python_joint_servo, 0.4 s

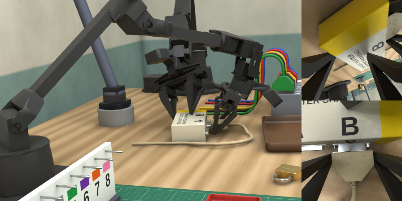R joints 54 50 55 14 96 36, 302 -46 864, -41 -14 -90, -29 96 -2, 62. L joints 74 24 98 -4 22 -31, 219 -57 900, 19 -56 -81, 92 -19 34, 51. Camera 642 -1091 1160, -43 88 -20, 90 42 -7
right.servo_j([0.948, 0.873, 0.959, 0.250, 1.680, 0.635])
right.gripper.move(0.062)
left.servo_j([1.287, 0.427, 1.712, -0.063, 0.378, -0.535])
left.gripper.move(0.051)

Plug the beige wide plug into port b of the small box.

right.servo_j([0.938, 0.873, 0.941, 0.253, 1.679, 0.632])
left.gripper.move(0.050)
